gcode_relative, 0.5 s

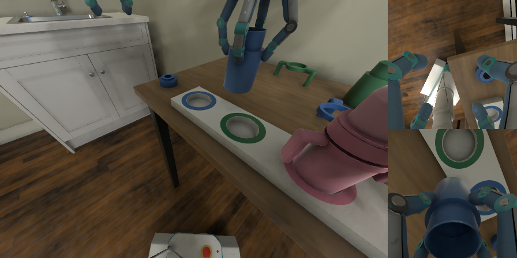R 427 -83 936, -1 0 -100, 52 85 0, 53, tips 0 -33 123, 33 0 123, 0 34 123, -34 0 123. L 594 222 986, 0 0 -100, 95 -31 0, 77, tips 0 45 123, 45 0 123, 0 -46 123, -46 0 123. Base. Camera 159 3 1002, 70 2 -71, 3 -100 0

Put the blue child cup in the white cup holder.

T1 G91 G1 X11.0 Y77.0 Z-25.9 A0.0 B0.0 C0.0 S38.6
T2 G91 G1 X0.0 Y0.0 Z0.0 A0.0 B0.0 C0.0 S78.2
